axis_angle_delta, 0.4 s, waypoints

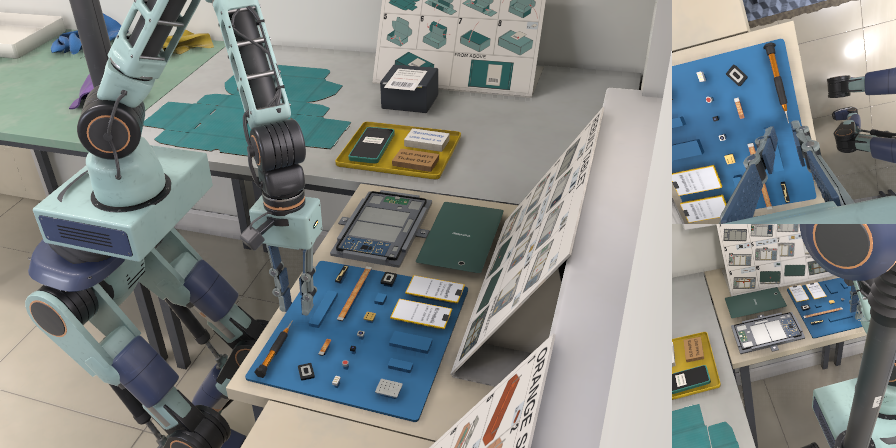R 414 -119 836, 1 -5 -100, -100 -5 0, 26. Base. Camera 889 -959 1642, -35 75 -57, 93 37 -8

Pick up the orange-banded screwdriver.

position: -0.8 -4.2 -1.1; rotation: 0.99 0.07 -0.15 2.9
base: 0.0 0.0 0.0
